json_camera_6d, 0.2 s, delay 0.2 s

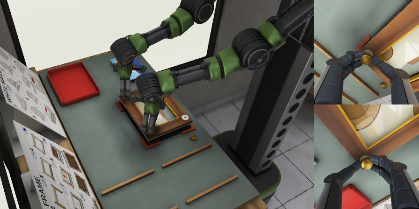R -130 -51 1346, -3 81 59, 5 59 -81, 16, tips 0 -18 145, 12 14 146, -12 15 147. L -23 87 1217, -9 80 59, 34 -53 77, 15, tips 0 17 145, 12 -14 146, -12 -15 147. Base. Camera 1886, 5 -70 -71
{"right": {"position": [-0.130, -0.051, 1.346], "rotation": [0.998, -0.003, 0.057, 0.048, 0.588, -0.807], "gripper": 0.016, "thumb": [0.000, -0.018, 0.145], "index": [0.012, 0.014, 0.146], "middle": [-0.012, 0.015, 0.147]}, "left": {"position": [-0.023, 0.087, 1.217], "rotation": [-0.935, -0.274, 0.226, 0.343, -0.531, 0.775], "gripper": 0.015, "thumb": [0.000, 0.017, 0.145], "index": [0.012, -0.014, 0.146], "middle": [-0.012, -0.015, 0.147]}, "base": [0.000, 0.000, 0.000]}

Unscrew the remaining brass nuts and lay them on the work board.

{"right": {"position": [-0.132, -0.051, 1.346], "rotation": [0.387, -0.642, 0.662, 0.918, 0.202, -0.341], "gripper": 0.001, "thumb": [0.000, -0.007, 0.141], "index": [0.012, 0.008, 0.143], "middle": [-0.012, 0.006, 0.144]}, "left": {"position": [-0.024, 0.087, 1.216], "rotation": [-0.716, 0.472, -0.513, -0.696, -0.427, 0.578], "gripper": 0.000, "thumb": [0.000, 0.007, 0.141], "index": [0.012, -0.006, 0.143], "middle": [-0.012, -0.007, 0.144]}, "base": [0.000, 0.000, 0.000]}
